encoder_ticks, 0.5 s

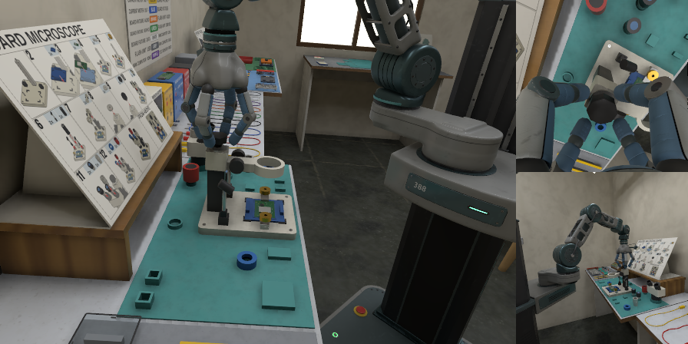R joints 96 -74 30 83 0 67 -139, 454 -326 971, 0 0 -100, -47 89 0, 49, tips 0 -34 157, 33 0 157, 0 34 157, -34 0 157. Torso joints 589. Base. Camera 868 204 1215, -64 -63 -43, -72 69 7
3135,1206,2386,2994,2043,2809,468,49,0,-34,157,33,0,157,0,34,157,-34,0,157,589,0,0,2048

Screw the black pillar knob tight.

3122,1220,2377,3009,2046,2804,669,20,0,-20,154,15,0,152,0,15,151,-15,0,152,589,0,0,2048
